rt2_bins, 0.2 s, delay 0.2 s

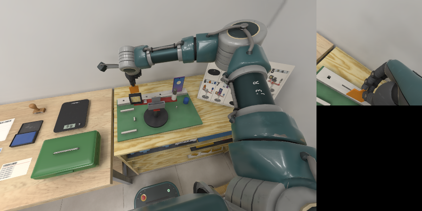R 610 8 207, -1 0 -100, 100 -3 -1, 0, tips 15 40 124, 23 53 125, 7 54 125, -10 40 60, -21 40 54. Base. Head -13 53. Camera 127 -19 634, 58 -13 -80, -22 -97 0

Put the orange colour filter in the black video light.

0 103 127 155 128 122 125 255 128 128 128 128 128 128 128 128 128 128 129 127 128 128 128 128 128 128 128 128
